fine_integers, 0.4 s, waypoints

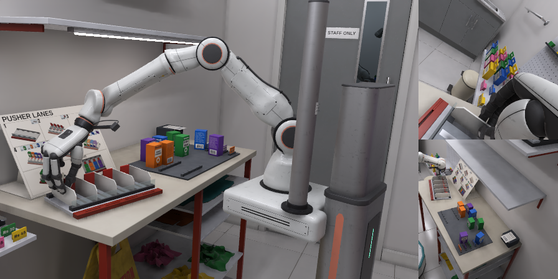R 575 502 71, 4 3 -100, 1 100 3, 0, tips 21 55 176, 34 75 178, 10 74 178, -15 61 79, -31 60 73. Base. Camera -509 1142 513, 61 -76 -22, -78 -63 5
57529,50246,7081,231,31008,479,0,2146,5545,17581,3370,7463,17780,964,7405,17766,-1461,6092,7937,-3117,5957,7257,0,0,0

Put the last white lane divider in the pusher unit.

57712,50220,6811,312,31384,430,0,2269,7231,16989,3151,6565,17403,861,6595,17360,-1497,6144,7893,-3020,5903,7292,0,-3,2
